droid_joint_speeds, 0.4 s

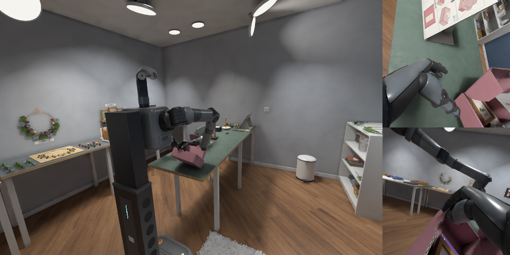R joints 83 36 -128 81 32 59 61, 445 74 169, -49 48 -72, 6 85 52, 0, tips 12 53 119, 25 61 122, 6 57 127, -13 55 121. L joints 59 54 -70 54 136 -64 24, 626 259 152, -43 -83 -36, -75 10 65, 92, tips 17 8 123, 28 -100 124, 6 -101 124, -17 -101 121. Torso joints 759. Base. Camera -640 -726 649, 83 52 -20, 52 -85 -4

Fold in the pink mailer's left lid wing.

[-0.16, -0.23, 0.05, -0.61, -0.03, 0.48, 0.53, 1.00, 0.000, 0.000, 0.000, 0.000, 0.000, 0.000, 0.000, 0.000, 0.000, 0.000, 0.000, 0.000, 0.00, 0.01, 0.00, 0.02, 0.00, 0.01, 0.01, 0.04, 0.000, 0.000, 0.000, 0.000, 0.000, 0.000, 0.000, 0.000, 0.000, 0.000, 0.000, 0.000, 0.000, 0.000, 0.000, 0.000]
